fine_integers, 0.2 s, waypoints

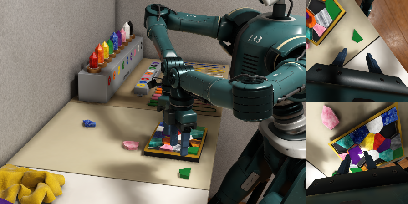R 341 -35 74, -1 0 -100, -62 -79 0, 41. L 359 160 104, 0 0 -100, -21 98 0, 58. Base. Camera 676 1389 715, -18 -92 -35, -98 18 3
34071,-3516,7367,-29666,10256,102,4108,35933,15990,10364,-3335,31217,3,5823,0,0,0

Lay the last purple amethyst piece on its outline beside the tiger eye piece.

30941,-1642,6961,-29694,10213,128,3517,35958,15992,10472,-3332,31211,-5,5823,10,17,0
